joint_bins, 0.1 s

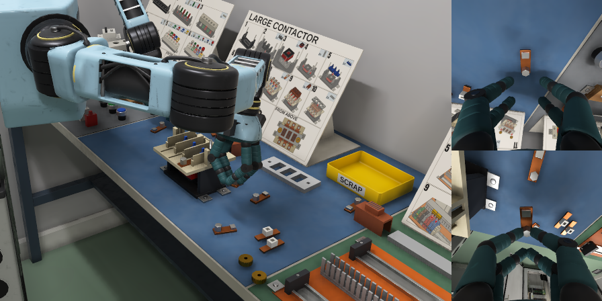R joints 95 57 -105 117 -87 95 -69, 371 -249 94, -22 -19 -96, 62 -78 1, 7, tips 18 -11 130, 19 12 130, -19 5 128, -19 -6 128. L joints 106 55 -129 140 -121 76 -147, 355 211 49, 26 17 -95, -53 85 0, 38, tips 19 27 131, 19 -27 131, -19 -27 131, -19 27 131. Torso joints 719. Base. Camera 9 -1178 681, 31 83 -47, 94 -34 3

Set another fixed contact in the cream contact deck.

133 122 135 136 139 130 153 0 128 128 128 128 128 128 128 128 128 128 128 128 128 128 128 128 128 128 128 87 128 128 128 128 128 128 128 128 128 128 128 128 128 128 128 128
